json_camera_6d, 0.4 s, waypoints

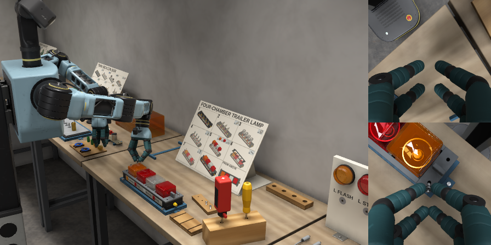R -191 152 1786, -9 99 -5, -97 -8 23, 5, tips 19 -12 131, 19 10 131, -19 5 131, -19 -8 131. L -366 89 1871, 1 94 33, 6 -33 94, 13, tips 18 14 131, 19 -15 131, -19 -14 131, -19 15 131. Base. Camera 1666, -1 -94 -33
{"right": {"position": [-0.191, 0.152, 1.786], "rotation": [-0.221, -0.065, -0.973, -0.971, -0.080, 0.226], "gripper": 0.005, "thumb": [0.019, -0.012, 0.131], "index": [0.019, 0.010, 0.131], "middle": [-0.019, 0.005, 0.131], "ring": [-0.019, -0.008, 0.131]}, "left": {"position": [-0.366, 0.089, 1.871], "rotation": [-0.998, -0.013, 0.056, 0.057, -0.327, 0.943], "gripper": 0.013, "thumb": [0.018, 0.014, 0.131], "index": [0.019, -0.015, 0.131], "middle": [-0.019, -0.014, 0.131], "ring": [-0.019, 0.015, 0.131]}, "base": [0.000, 0.000, 0.000]}

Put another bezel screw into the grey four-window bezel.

{"right": {"position": [-0.192, 0.163, 1.790], "rotation": [-0.220, -0.062, -0.974, -0.972, -0.075, 0.224], "gripper": 0.000, "thumb": [0.019, -0.010, 0.130], "index": [0.019, 0.006, 0.129], "middle": [-0.019, 0.002, 0.130], "ring": [-0.019, -0.005, 0.130]}, "left": {"position": [-0.366, 0.090, 1.870], "rotation": [-0.998, -0.015, 0.055, 0.057, -0.328, 0.943], "gripper": 0.013, "thumb": [0.018, 0.015, 0.131], "index": [0.019, -0.015, 0.131], "middle": [-0.019, -0.014, 0.131], "ring": [-0.019, 0.014, 0.131]}, "base": [0.000, 0.000, 0.000]}
